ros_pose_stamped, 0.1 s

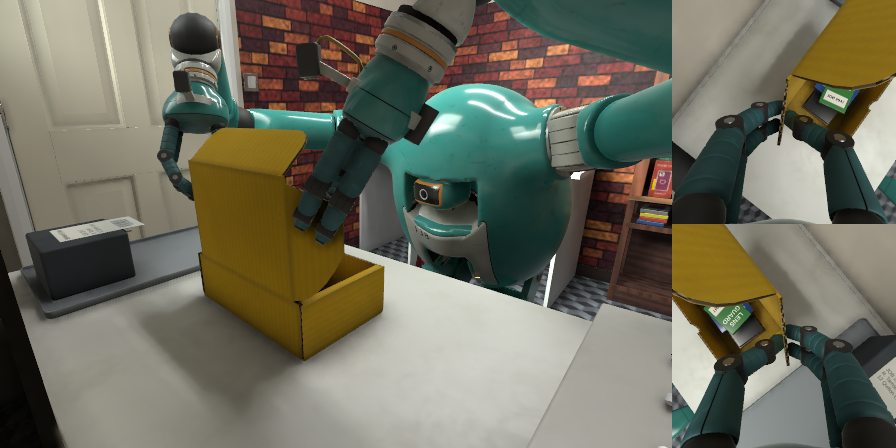R 622 -116 154, 30 39 -87, 81 -58 2, 0, tips 0 -6 144, 12 7 146, -12 8 146. L 627 132 156, 29 -40 -87, -83 -56 -3, 0, tips 0 6 144, 12 -7 146, -12 -8 146. Base. Camera 851 371 252, -69 -66 -30, -69 72 -2
right_pose: {position: {x: 0.6219, y: -0.1160, z: 0.1543}, orientation: {x: -0.858, y: -0.445, z: -0.233, w: 0.108}}
right_gripper: {position: 0.0000}
right_thumb: {thumb_x: 0.0000, thumb_y: -0.0064, thumb_z: 0.1443}
right_index: {index_x: 0.0115, index_y: 0.0068, index_z: 0.1462}
right_middle: {middle_x: -0.0115, middle_y: 0.0080, middle_z: 0.1463}
left_pose: {position: {x: 0.6267, y: 0.1323, z: 0.1556}, orientation: {x: 0.851, y: -0.459, z: 0.232, w: 0.110}}
left_gripper: {position: 0.0000}
left_thumb: {thumb_x: 0.0000, thumb_y: 0.0065, thumb_z: 0.1441}
left_index: {index_x: 0.0115, index_y: -0.0065, index_z: 0.1462}
left_middle: {middle_x: -0.0115, middle_y: -0.0081, middle_z: 0.1465}
base: {forward: 0.0000, left: 0.0000, turn_left: 0.000}

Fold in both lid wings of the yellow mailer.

right_pose: {position: {x: 0.6150, y: -0.1012, z: 0.1544}, orientation: {x: -0.920, y: -0.294, z: -0.250, w: 0.074}}
right_thumb: {thumb_x: 0.0000, thumb_y: 0.0147, thumb_z: 0.1314}
right_index: {index_x: 0.0115, index_y: -0.0122, index_z: 0.1363}
right_middle: {middle_x: -0.0115, middle_y: -0.0117, middle_z: 0.1362}
left_pose: {position: {x: 0.6194, y: 0.1166, z: 0.1566}, orientation: {x: 0.915, y: -0.308, z: 0.250, w: 0.078}}
left_thumb: {thumb_x: 0.0000, thumb_y: -0.0156, thumb_z: 0.1304}
left_index: {index_x: 0.0115, index_y: 0.0113, index_z: 0.1367}
left_middle: {middle_x: -0.0115, middle_y: 0.0120, middle_z: 0.1365}
base: {forward: 0.0001, left: 0.0000, turn_left: 0.000}
